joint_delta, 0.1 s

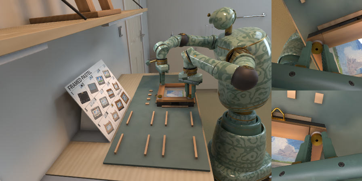R joints 118 -14 -97 58 -108 105 14, 532 126 71, 2 2 -100, 39 -92 -1, 22. L joints 127 81 -99 137 143 -119 -27, 370 322 72, -2 0 -100, 83 -56 -1, 22. Torso joints 193. Base. Camera 434 1290 531, 21 -89 -40, -98 -19 -10

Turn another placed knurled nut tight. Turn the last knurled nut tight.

R490502515500483512771490 L472501526500497497209490 B500500500
